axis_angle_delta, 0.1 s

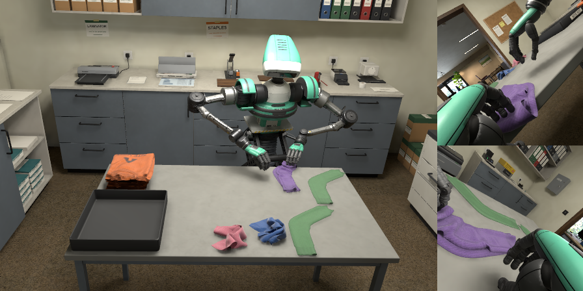R 491 -220 56, 28 25 -93, 68 63 38, 21, tips 15 29 124, 21 65 125, 4 65 125, -13 65 122, -28 68 110. L 403 -27 7, 42 -35 -84, -65 53 -54, 45, tips 15 -17 124, 21 -78 125, 4 -77 125, -13 -78 121, -28 -79 109. Base. Camera 2092 -903 1012, -87 23 -44, 25 97 3

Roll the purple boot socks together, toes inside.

right position: 0.0 0.0 -0.1; gripper: 2.1; thumb: 0.0 0.1 0.0; index: 0.0 0.0 0.0; middle: 0.0 0.1 0.1; ring: 0.0 0.0 0.0; little: 0.0 0.0 0.0
left position: 0.3 -0.1 -0.3; rotation: -0.63 -0.77 0.11 4.5; gripper: 3.8; thumb: 0.0 -0.3 0.0; index: 0.0 0.3 0.0; middle: 0.0 0.4 0.0; ring: 0.0 0.4 0.0; little: 0.0 0.3 0.0
base: 0.0 0.0 0.0
